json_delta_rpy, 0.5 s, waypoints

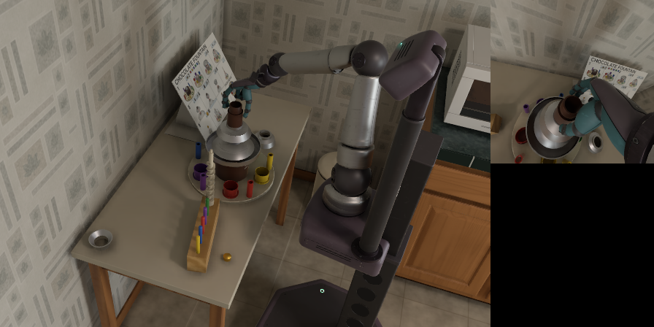R 527 -150 302, 5 27 -96, 98 -18 0, 69, tips 15 5 125, 24 89 125, 6 89 125, -10 40 66, -21 39 59. Base. Camera -116 1192 1398, 30 -68 -67, -89 -46 7

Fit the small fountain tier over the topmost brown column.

{"arm": {"position": {"x": -5.8, "y": -48.3, "z": 24.9}, "rotation": {"roll": -2.8, "pitch": 1.4, "yaw": -6.1}, "grip": 0.79, "thumb": {"thumb_x": 0.0, "thumb_y": -3.0, "thumb_z": 0.0}, "index": {"index_x": 0.0, "index_y": 4.0, "index_z": 0.0}, "middle": {"middle_x": 0.0, "middle_y": 4.0, "middle_z": 0.0}, "ring": {"ring_x": -0.1, "ring_y": -0.2, "ring_z": -0.5}, "little": {"little_x": 0.9, "little_y": 0.0, "little_z": -0.2}}}
